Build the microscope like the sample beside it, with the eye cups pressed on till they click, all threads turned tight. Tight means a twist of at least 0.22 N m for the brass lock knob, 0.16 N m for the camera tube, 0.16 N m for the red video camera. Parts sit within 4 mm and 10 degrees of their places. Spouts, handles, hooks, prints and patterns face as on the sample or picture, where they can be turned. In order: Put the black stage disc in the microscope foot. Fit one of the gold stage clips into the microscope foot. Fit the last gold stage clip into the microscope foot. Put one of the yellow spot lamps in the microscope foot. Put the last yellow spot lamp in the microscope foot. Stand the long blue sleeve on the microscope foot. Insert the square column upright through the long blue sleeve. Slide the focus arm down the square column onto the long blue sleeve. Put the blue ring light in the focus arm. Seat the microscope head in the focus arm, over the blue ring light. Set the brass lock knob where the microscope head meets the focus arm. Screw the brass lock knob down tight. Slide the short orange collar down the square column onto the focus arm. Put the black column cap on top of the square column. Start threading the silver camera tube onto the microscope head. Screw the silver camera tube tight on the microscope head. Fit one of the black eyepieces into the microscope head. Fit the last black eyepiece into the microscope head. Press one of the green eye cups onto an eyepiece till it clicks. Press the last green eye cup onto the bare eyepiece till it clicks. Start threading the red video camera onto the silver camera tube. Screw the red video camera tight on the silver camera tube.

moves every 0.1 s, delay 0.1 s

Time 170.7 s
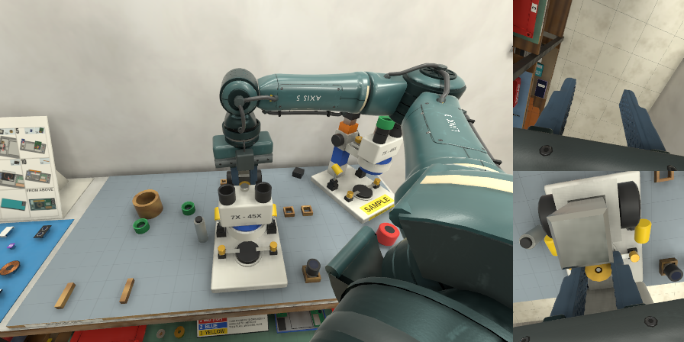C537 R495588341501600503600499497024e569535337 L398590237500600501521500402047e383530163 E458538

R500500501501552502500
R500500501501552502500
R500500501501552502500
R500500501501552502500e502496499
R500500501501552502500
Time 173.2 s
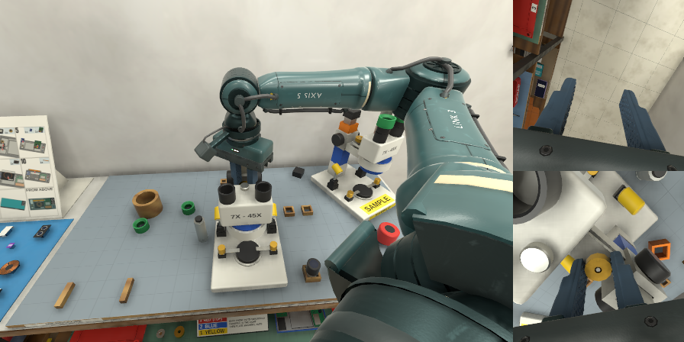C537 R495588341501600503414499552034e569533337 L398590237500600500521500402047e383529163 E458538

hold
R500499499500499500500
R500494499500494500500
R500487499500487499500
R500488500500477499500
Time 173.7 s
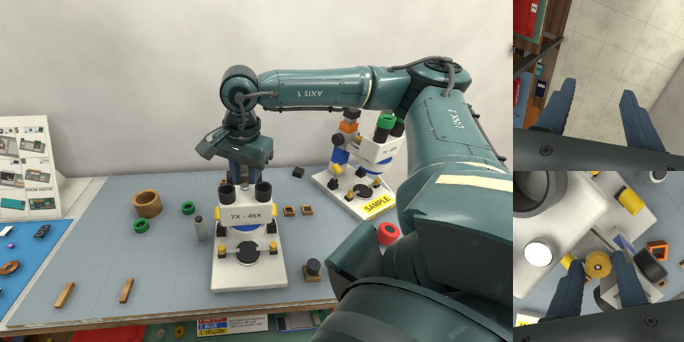C537 R495585341501600504410499543030e569532337 L398590237500600500521500402047e383529163 E458538

R500494500500467499500e500496499
R500499500500458499500
R500500500500452498500
R500500500500450498500
R500500500499449498500
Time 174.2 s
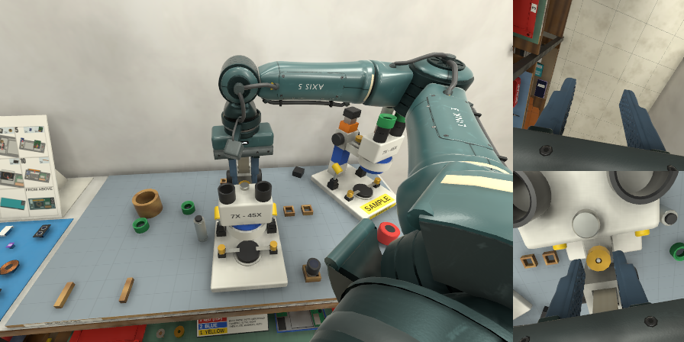C537 R495583341501600504405502469030e569532337 L398589237500600500521500402047e383529163 E458538

R500500500499449498500e500499500
R500500500500449498500
R500500500500449498500
R500501500500449498500
R500500500500449499500
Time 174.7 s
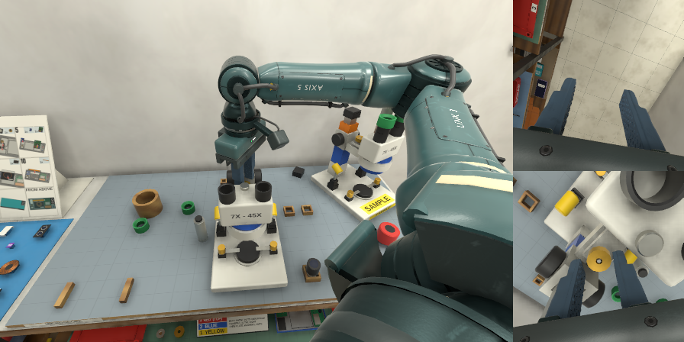C537 R495583341501600504468504405030e569533337 L398590237500600501521500402047e383529163 E458538

R500500499500449498500e501500500
R500500500500449498500
R499500500499449498500
R500500500499449498500
R500500500500448498500e499499500
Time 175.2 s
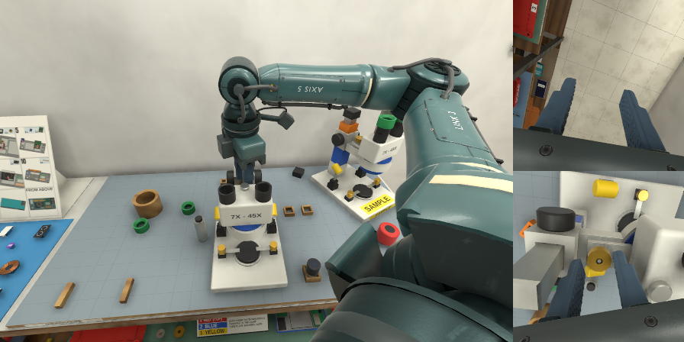C537 R495584341501600503558502418030e569534337 L398590237500600500521500402047e383529163 E458538

R500500500500449498500
R500500500500449498500
R500500500499449498500
R500500500499449498500e500500500
R500500500500452498500
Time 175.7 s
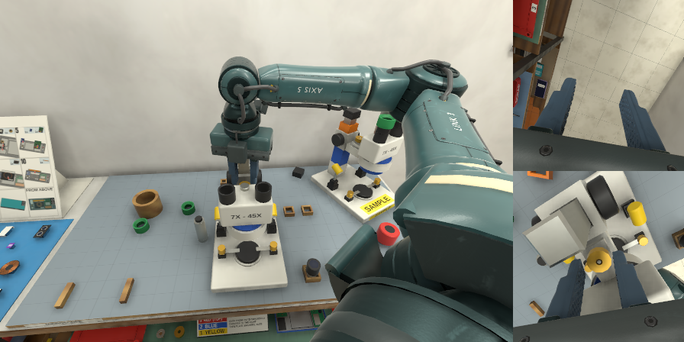C537 R495584341501600503600499498030e569534337 L398590237500600500521500402047e383529163 E458538

R500500500500458499500
R500506500500468499500
R500514500500478499500
R500513500500488499500
hold
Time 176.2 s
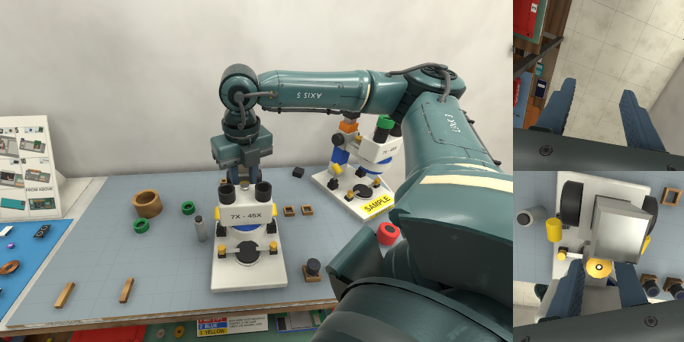C537 R495587341501600504588497548030e569536338 L398590237500600500521500402047e383529163 E458538

R500501500500499500500
R500500500500500500487
hold
hold
hold
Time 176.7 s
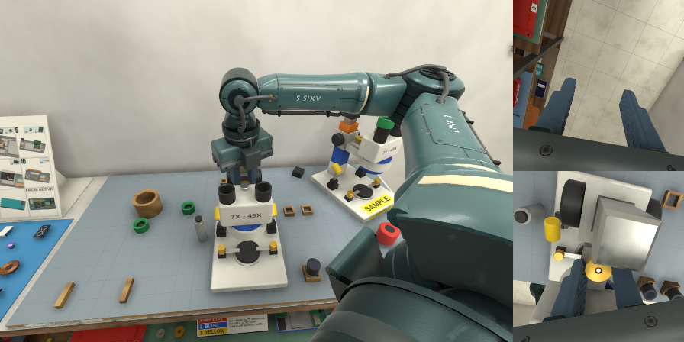C537 R495588341501600504587497549024e569536338 L398590237500600501521500402047e383529163 E458538

hold
R500500500500509501500
R500500500500520501500
R500500500500533501500e502495499
R500500500500544502500
R500500500500550502500
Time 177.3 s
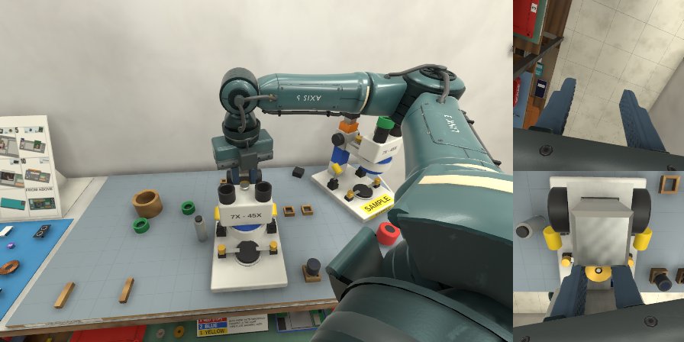C537 R495587341501600503599499515024e569534337 L398589237500600500521500402047e383529163 E458538

R500500500501551502500
R500500500501552502500
R500500500501552502500
R500500500500552502500e500498500
R500500500500553502500
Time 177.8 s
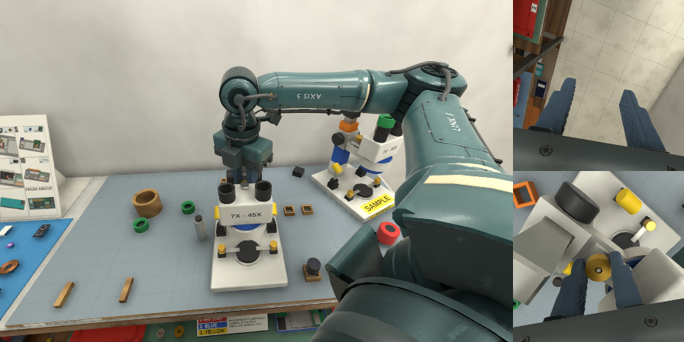C537 R495587341501600503571502429024e569535337 L398589237500600501521500402047e383529163 E458538

R500500500501553502500
R500500501501553502500
R500500501501552502500e501496499
R500500501501553502500
R500500501501553502500
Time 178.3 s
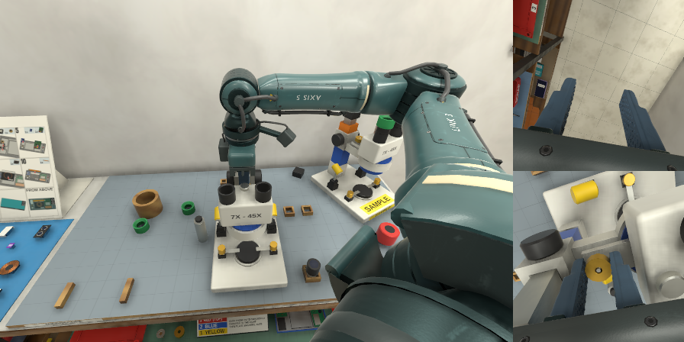C537 R495588341501600503483503402024e569534337 L398590237500600500521500402047e383529163 E458538

R500500501501553502500
R500500501501552502500
R500500501501552502500
R500500501501553501500e499496500
R500500501501553501500
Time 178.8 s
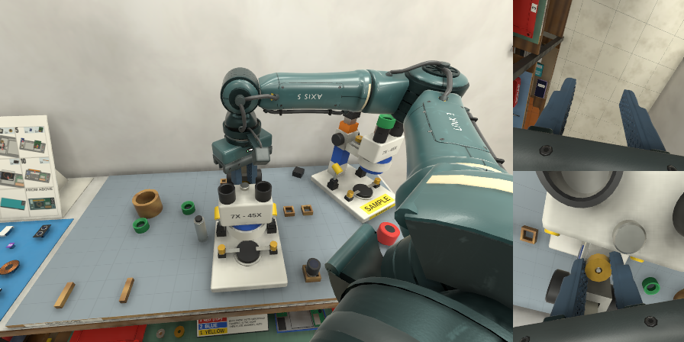C537 R495588341500600503409501458024e569534337 L398590237500600501521500402047e383529163 E458538

R500500501501551501500
R500500501501550501500
R500500501501543501500
R500500501501533501500
R500500501500519501504
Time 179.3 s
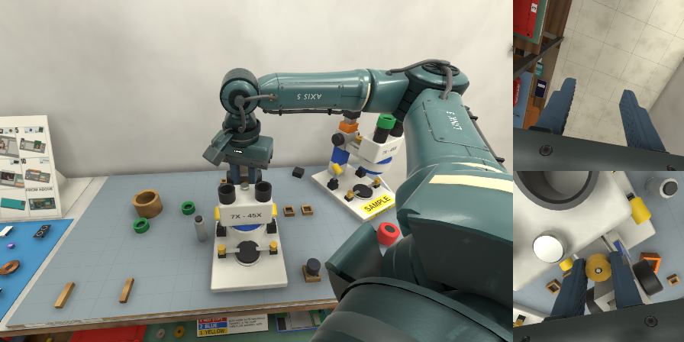C537 R495588341501600503409499541024e569534337 L398590237500600501521500402047e383529163 E458538

R500500501500508500500
hold
hold
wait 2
R500500501501499500510
R500500501501499500506
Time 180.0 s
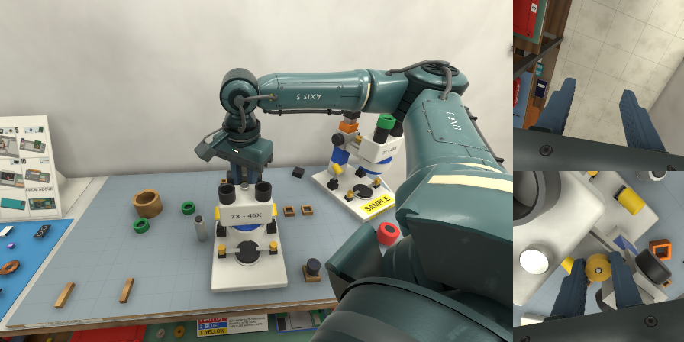C537 R495588341501600503415499552024e569534337 L398590237500600501521500402047e383529163 E458538

R500500501500500500500
hold
R500497499500497500500
R500489499500491500500e500494499
R500485499500482499500e500492499
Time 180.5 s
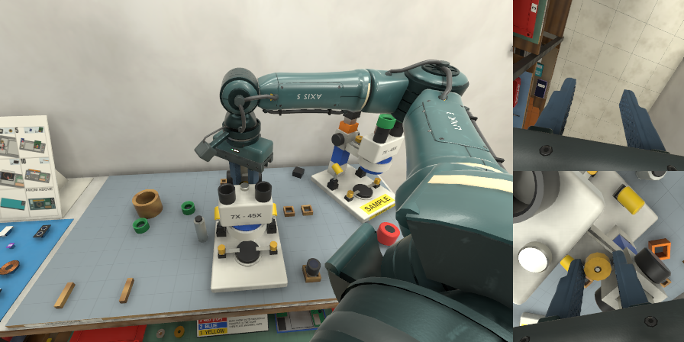C537 R495587341500600504413499549030e569533337 L398590237500600500521500402047e383529163 E458538

R500490500500471499500
R500498500500462498500
R500500500500456498500
R500500500500451498500
R500500500499449498500e500500500
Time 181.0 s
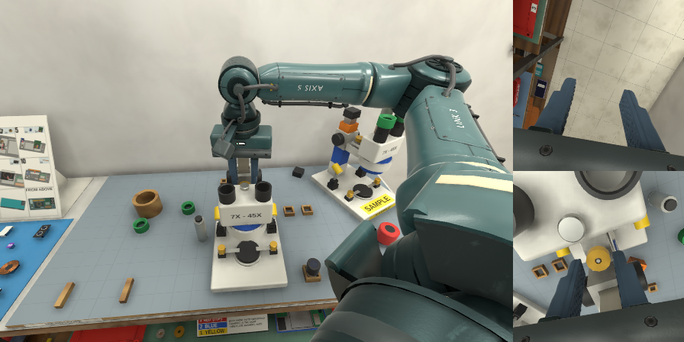C537 R495583341501600504401501488030e569533337 L398590237500600500521500402047e383529163 E458538

R500500500499449498500
R500500500500449498500
R500501500500448498500
R500500500500449499500e501498499
R500500500499449498500
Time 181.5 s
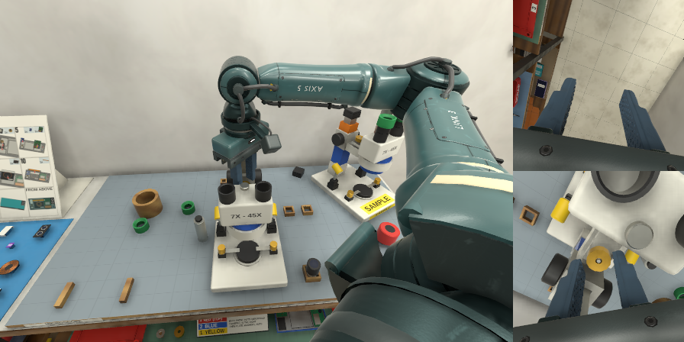C537 R495583341501600504451504413030e569533337 L398590237500600500521500402047e383529163 E458538

R500500500500449498500
R500500500500449498500
R500500500500449498500
R500500500499449498500
R500500500499449498500
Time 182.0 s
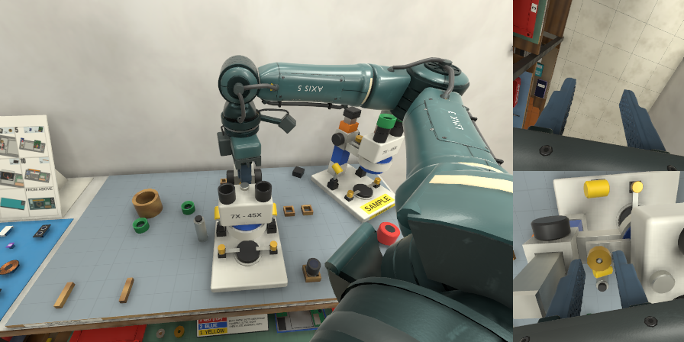C537 R495583341501600504541503409030e569534337 L398589237500600501521500402047e383529163 E458538

R500500500500449498500e500499500
R500500500500449498500
R500500500499449498500
R500500500499448498500
R500500500500451499500e501498499
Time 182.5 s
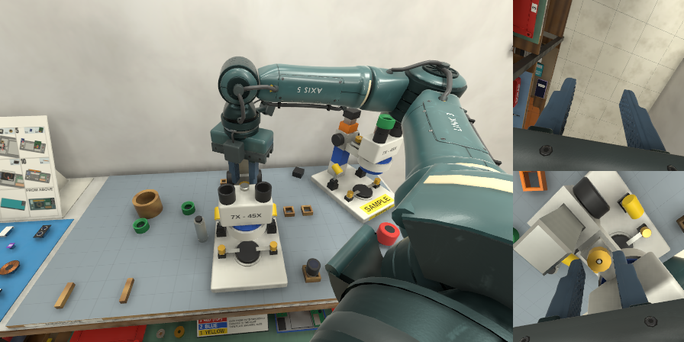C537 R495584341501600503598500479030e569535338 L398590237500600501521501402047e383529163 E458538

R500500500500455499500
R500503500500462499500
R500511500500473499500
R500515500500483499500
R500509501500492499500
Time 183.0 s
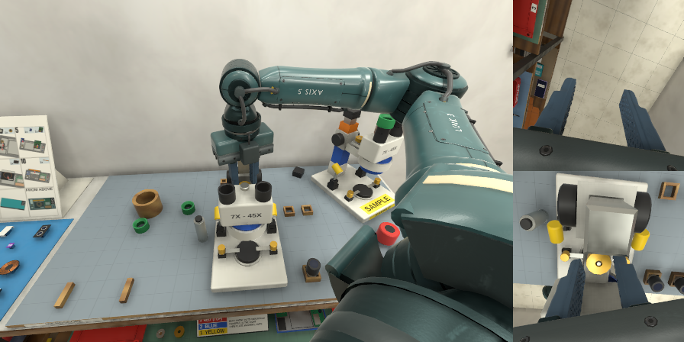C537 R495586341500600504589498545030e569536338 L398590237500600500521500402047e383529163 E458538

R500503500
hold
R500500500500500500487
hold
hold
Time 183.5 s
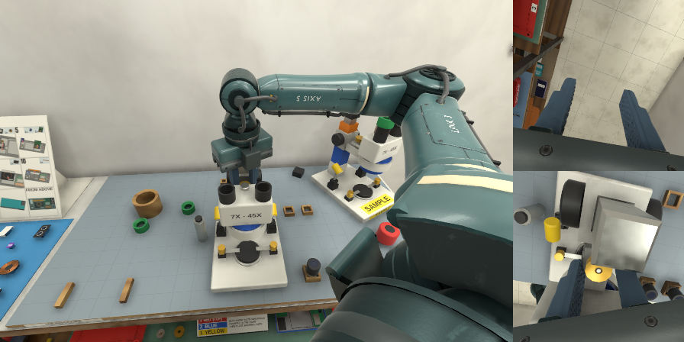C537 R495588341501600504587498549025e569536338 L398590237500600501521500402047e383529163 E458538

hold
R500500500500504500500
R500500500500514501500
R500500500500526501504
R500500500500538502500
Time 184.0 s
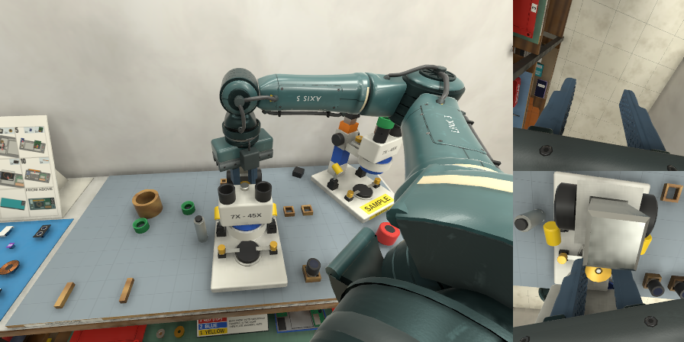C537 R495588341501600504595498530024e569536338 L398590237500600501521500402047e383529163 E458538

R500500500500546502500
R500500500500549502500e500496499
R500500500501551502500
R500500500501551502500
R500500500501551502500
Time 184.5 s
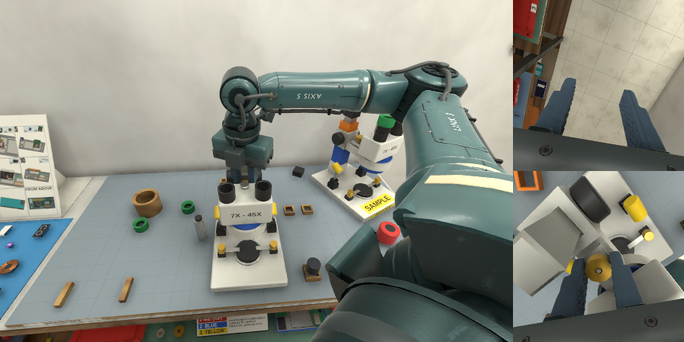C537 R495587341501600504584501445024e569535337 L398589237500600500521500402047e383529163 E458538

R500500500500550502500
R499500500501550502500
R499500500501551502500e500497500
R499500500501551502500
R499500501501552502500
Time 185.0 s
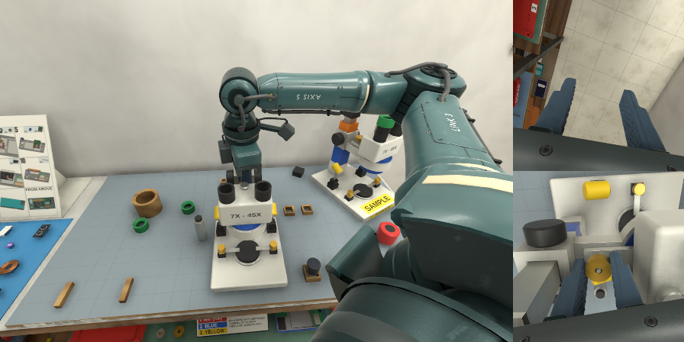C537 R495588341501600503507503400024e569535338 L398589237500600501521501402047e383529163 E458538

R500500501501552502500
R500500501501551502500
R500500501501551502500e502496499
R500500501501551502500
R500500501501551502500
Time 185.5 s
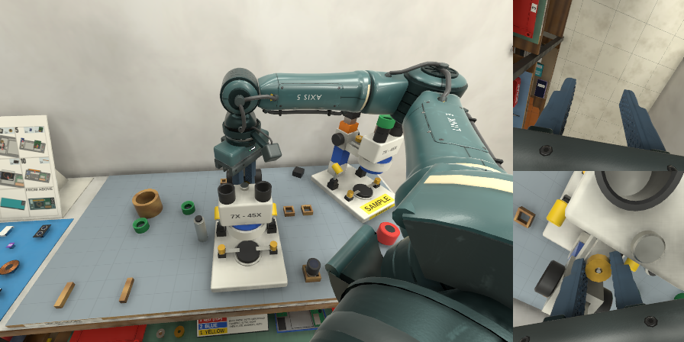C537 R495588341500600503424502436024e569535337 L398590237500600501521501402047e383529163 E458538

R500500501501551502500
R500500501501547501500
R500500501501537501500
R500500501501529501500
R500500501500525501500
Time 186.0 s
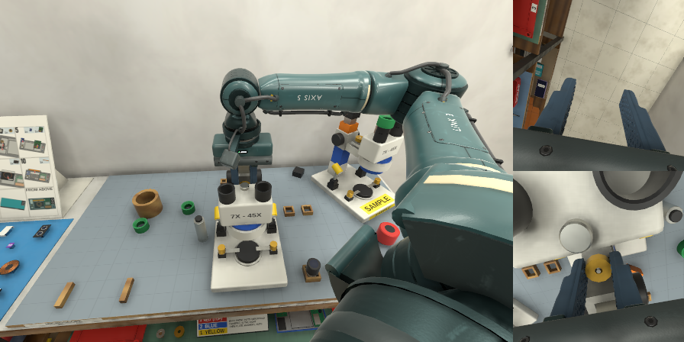C537 R495588341500600503400500505024e569535337 L398590237500600501521500402047e383529163 E458538

R500500501500524501500e498497500
R500500501500524501500
R500500501501524501500
R500500501501524500500
R500500501500523501500
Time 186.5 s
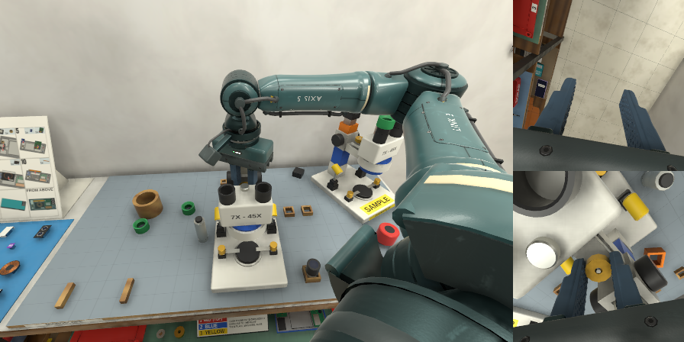C537 R495589341501600504412499548024e569535338 L398590237500600501521501402047e383530163 E458538

R500500501500524501500
R500500501500522501500
R500500500500500500500
hold
hold
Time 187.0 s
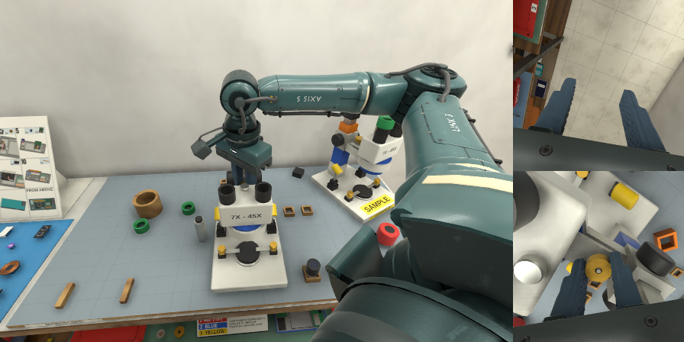C537 R495589341500600503422498562024e569535337 L398590237500600501521500402047e383529163 E458538

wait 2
R500500500500501500500
R500500500500510500500
R500500500500520501500
R500500500500524501500
R500500500500522501500
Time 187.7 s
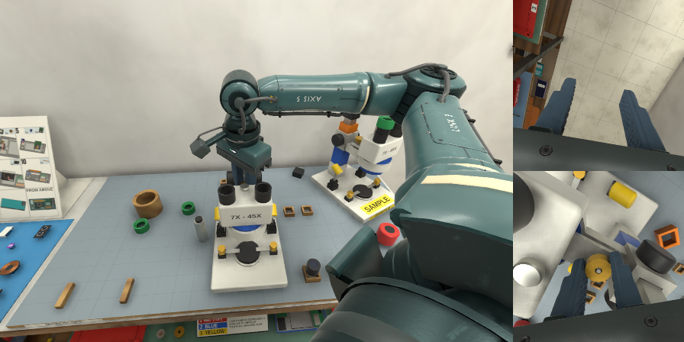C537 R495589341500600503434498575024e569536337 L398590237500600501521500402047e383529163 E458538

R500500500500514500500
R500500500500506500500
hold
hold
R500500500500504500500
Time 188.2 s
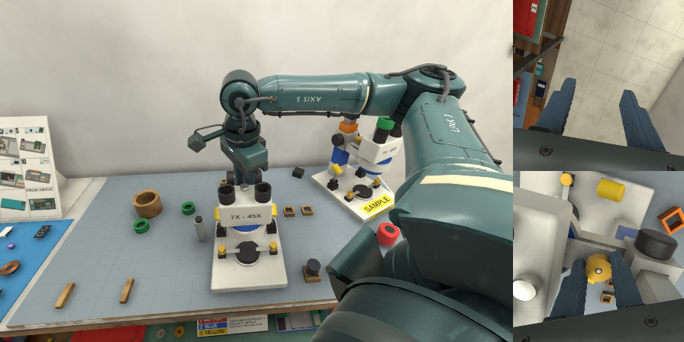C537 R495588341500600503447497585024e569536338 L398590237500600501521500402047e383529163 E458538

R500500500500508500500
R500500500500509500500
R500500500500508500500
hold
hold
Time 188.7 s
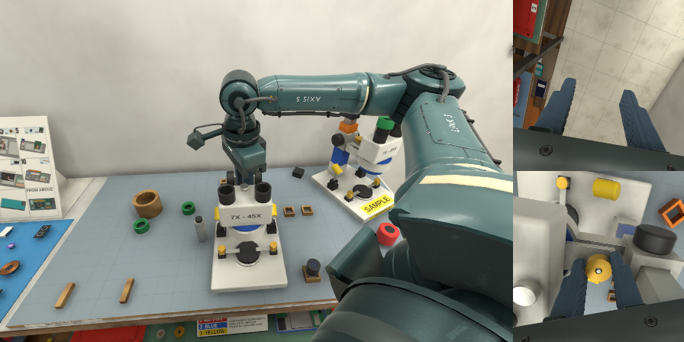C537 R495588341501600503457497590025e569536338 L398590237500600501521500402047e383529163 E458538

hold
R500500500500508501500
R500500500500515501500
R500500500500517501500e501496499
R500500500500514500500
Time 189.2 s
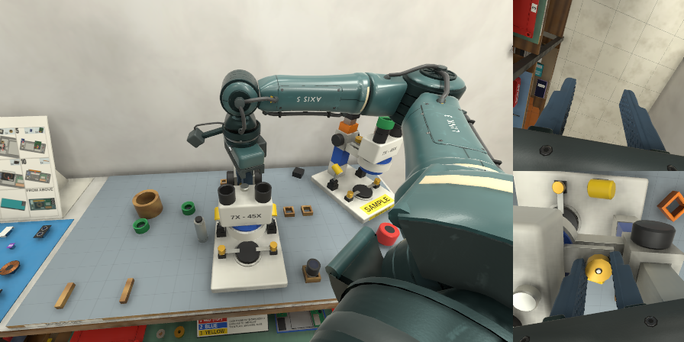C537 R495588341500600503470497595025e569535337 L398590237500600500521500402047e383530163 E458538

R500500500500508500500
hold
hold
R500500500500501500510
R500500500500501500506
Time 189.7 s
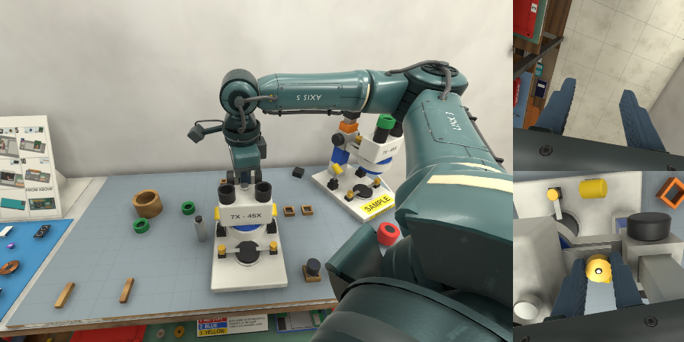C537 R495588341501600503479497598024e569534337 L398590237500600500521500402047e383529163 E458538

hold
hold
R500499501500499500500
R500491500500493500500
R500484500500486500500
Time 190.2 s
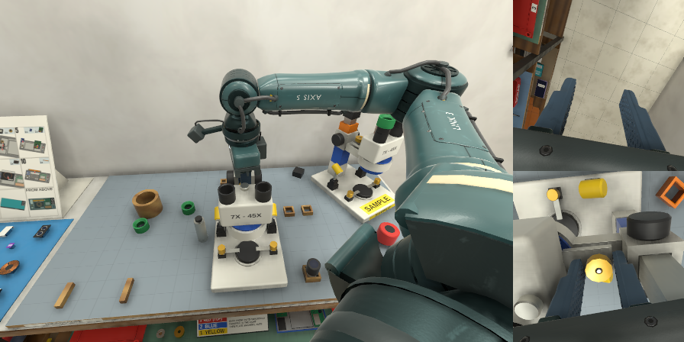C537 R495588341501600503478497598030e569534337 L398590237500600501521500402047e383529163 E458538

R500487500500475500500
R500495501500465499500
R500499501500457498500
R500500500500452498500
R500500499500449499500e500500500
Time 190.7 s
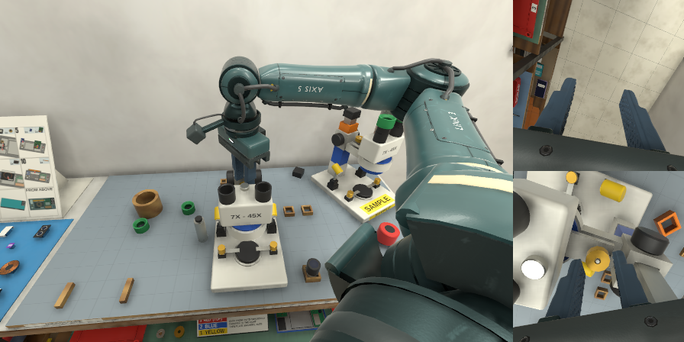C537 R495584341501600503428498569030e569534337 L398590237500600500521500402047e383529163 E458538

R500500499500449499500
R500501500500449498500
R500501500500448498500
R500500500500449499500e502498499
R500500500500449499500
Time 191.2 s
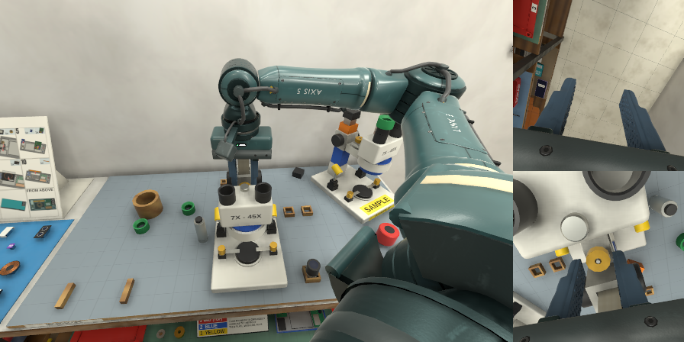C537 R495584341500600503402501482030e569535337 L398590237500600500521500402047e383530163 E458538

R500499500500449499500
R500500500500448498500
R500500500500449498500
R500500500500449498500
R500500500500449499500
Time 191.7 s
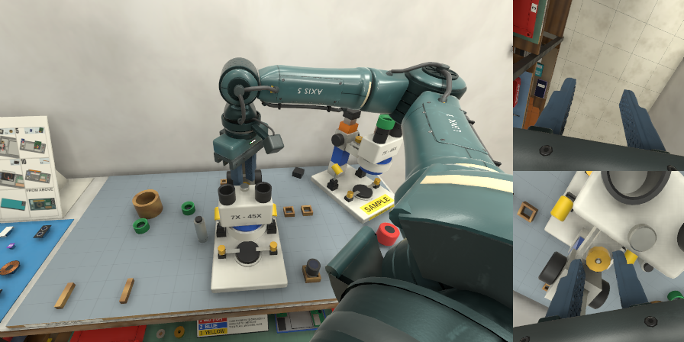C537 R495584341500600503456503410030e569536338 L398590237500600501521500402047e383530163 E458538

R500500500500449499500e502498499
R500500500500449498500
R500500500500449498500
R500500500500449499500
R500500500500450499500
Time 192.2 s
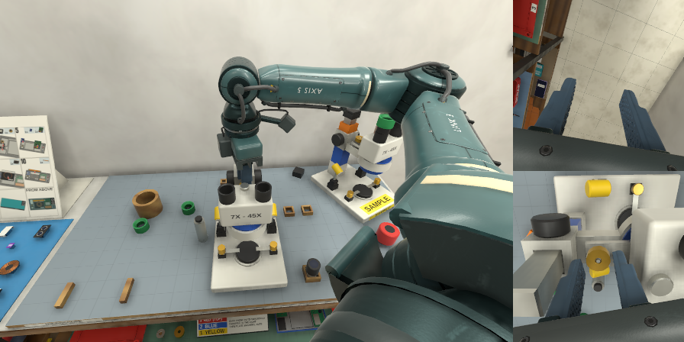C537 R495584341500600503546503411030e569536338 L398590237500600500521500402047e383529163 E458538

R500500500500454498500
R500501500500459498500e500497500
R500509501500469499500
R500515501500479500500
R501513500500490500500
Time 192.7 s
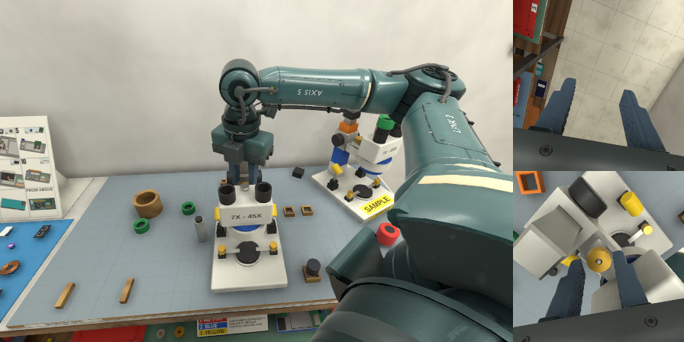C537 R495586341500600503593501463030e569537338 L398590237500600501521501402047e383530163 E458538

hold
R500500500500500500500
R499499500500500500487
hold
R500500500
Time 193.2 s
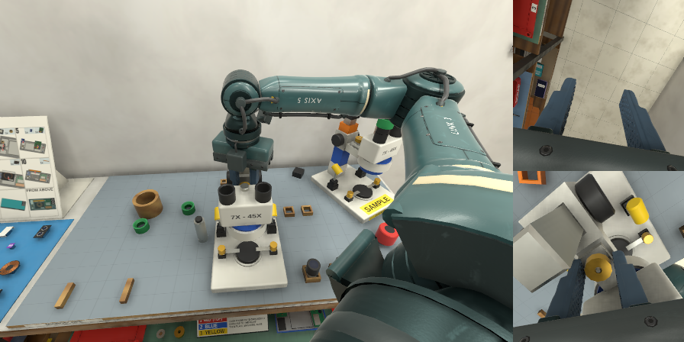C537 R495588341500600503595501469025e569537338 L398590237500600500521500402047e383529163 E458538

hold
R500500500500502500500
R500500500500510500500
R500500501500519500504
R500500501500524501500
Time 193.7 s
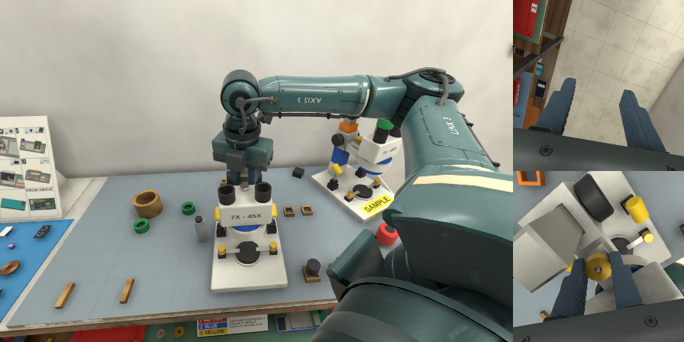C537 R495588341500600503592501461024e569537338 L398590237500600501521500402047e383529163 E458538

R500500499500493500500
R500500499
hold
hold
hold
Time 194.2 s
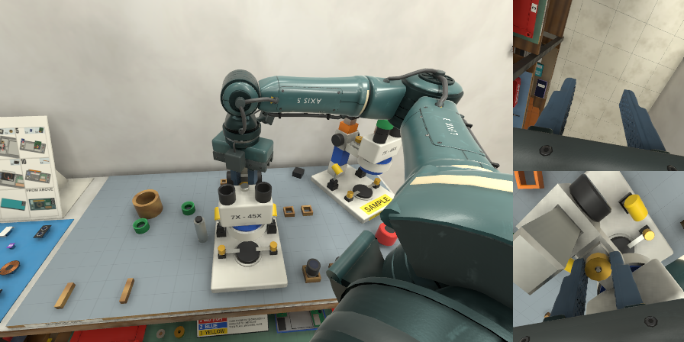C537 R495588341500600503593501462024e569538338 L398590237500600501521500402047e383530163 E458538

R500500500500510500500
R500500500500520501500
R500500500500525501500
R500500500500523501500
R500500500500514500500
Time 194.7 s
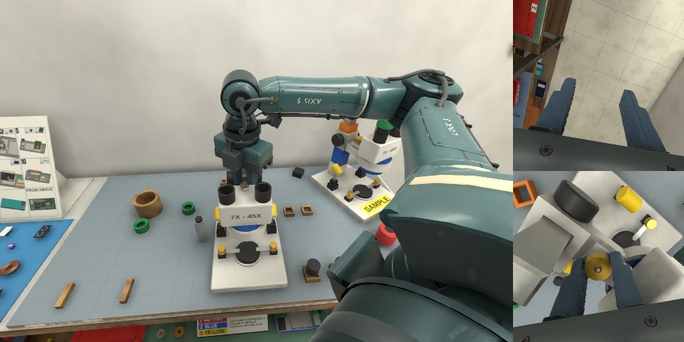C537 R495588341500600503577502437025e569538338 L398590237500600501521500402047e383530163 E458538

hold
hold
R500500500500509500500
R500500500500517501500e501496499
R500500500500519501500
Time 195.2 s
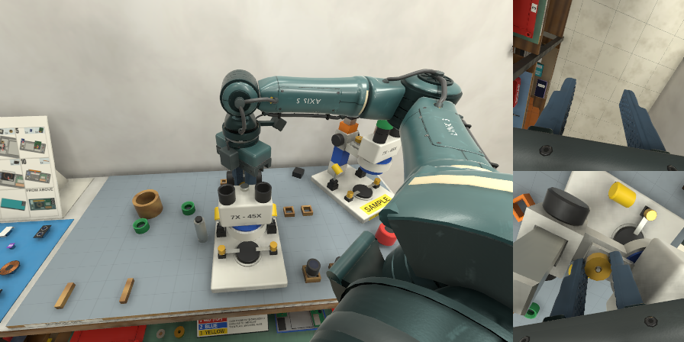C537 R495588341500600503566502425024e569537338 L398590237500600500521500402047e383529163 E458538

R500500500500517500500
R500500500500511500500
hold
hold
R500500500500504500500
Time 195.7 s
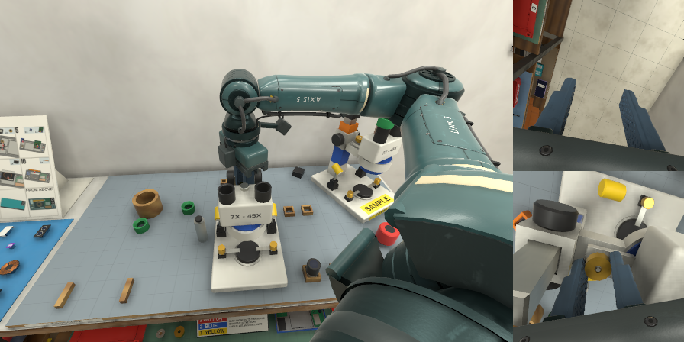C537 R495588341500600503554503416024e569537338 L398590237500600501521500402047e383529163 E458538

R500500500500507500500
R500500500500508500500
R500500500500507500500
hold
R500500500500502500500
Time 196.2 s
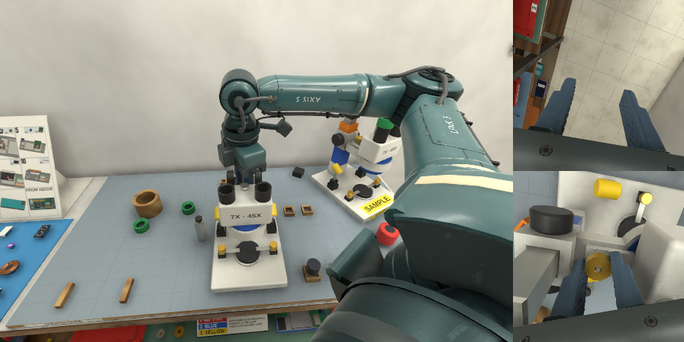C537 R495588341501600503545503411025e569537338 L398590237500600500521500402047e383529163 E458538

hold
hold
R500500500500506501500
R500500500500512501500
R500500500500513500500
R500500500500511500500
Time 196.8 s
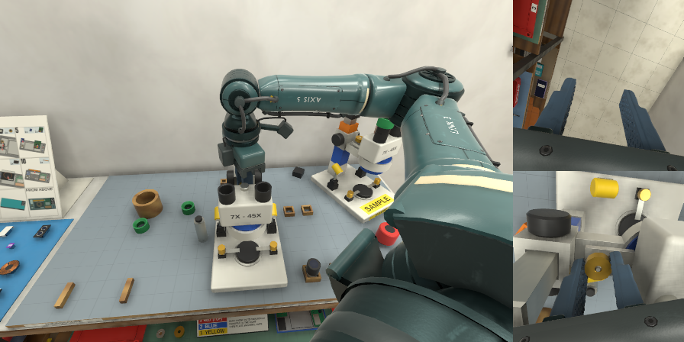C537 R495588341500600503535503407025e569537338 L398590237500600500521500402047e383529163 E458538

R500500500500507500500
hold
hold
R500500500500509501500
R500500500500517501500
